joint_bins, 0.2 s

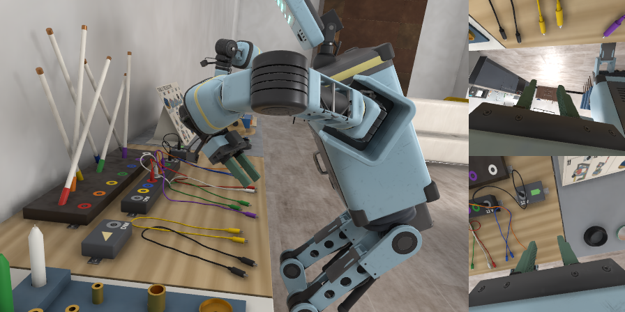R joints 145 64 -97 108 -78 98 -136, 478 -348 250, 10 1 -100, 1 -100 -1, 42. L joints 142 51 -123 116 124 -113 35, 316 330 152, -70 33 -64, -42 -91 0, 41. Torso joints 379. Base. Camera 326 1101 421, 4 -96 -27, -99 -7 9

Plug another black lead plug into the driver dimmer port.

128 127 128 128 128 128 129 96 128 129 128 128 127 128 127 94 128 128 136 128
